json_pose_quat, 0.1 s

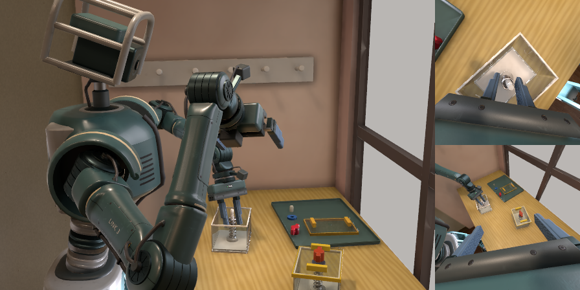R 356 -194 428, 38 70 -61, 91 -40 11, 110. L 342 257 66, 16 -33 -93, -90 -43 0, 33. Base. Camera 270 -1183 684, 2 97 -25, 100 -3 -2
{"right": {"position": [0.356, -0.194, 0.428], "rotation": [0.198, -0.737, -0.511, -0.394], "gripper": 0.110}, "left": {"position": [0.342, 0.257, 0.066], "rotation": [0.101, 0.831, -0.524, 0.159], "gripper": 0.033}, "base": [0.000, 0.000, 0.000]}

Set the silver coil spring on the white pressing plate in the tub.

{"left": {"rotation": [0.101, 0.831, -0.523, 0.158], "gripper": 0.036}}
